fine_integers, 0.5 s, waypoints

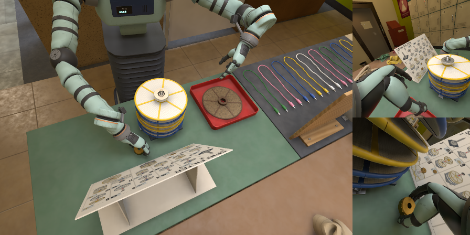R 666 -90 14, 0 -1 -100, 64 77 -1, 47, tips 13 11 105, 18 71 106, 3 70 105. L 533 257 256, -17 -47 -87, -94 34 0, 42, tips 13 -2 104, 13 -77 106, 6 -36 62. Base. Camera 1002 -94 772, -50 21 -84, 27 96 9
66642,-8973,1367,10685,29541,-91,4707,1301,1096,10477,1761,7085,10573,341,7041,10536,53322,25736,25619,15432,-21927,4142,4175,1280,-207,10406,1301,-7654,10554,552,-3629,6196,0,0,0

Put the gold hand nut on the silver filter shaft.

66668,-8851,1297,10684,29539,-87,3062,1279,1883,10470,1763,6153,10573,339,5963,10533,53335,25728,25620,15431,-21929,4142,4187,1275,-209,10402,1297,-7651,10555,552,-3707,6137,-13,-12,0
